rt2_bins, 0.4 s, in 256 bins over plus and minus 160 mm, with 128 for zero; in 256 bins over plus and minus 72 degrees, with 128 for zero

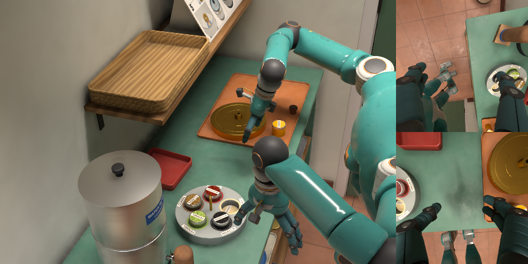R 458 -151 145, 27 -6 -96, -23 -97 0, 78, tips 0 -48 145, 12 47 146, -12 47 146. L 384 337 227, 0 0 -100, 92 -40 0, 126, tips 0 75 145, 12 -74 147, -12 -74 147. Camera 371 1083 1087, 16 -78 -61, -99 -16 -6

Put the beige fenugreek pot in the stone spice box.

0 114 41 134 130 132 108 95 128 128 128 128 128 128 128 128 128 128 128 128 128 128 128 0 128 128 128 128 128 128 128 128 128
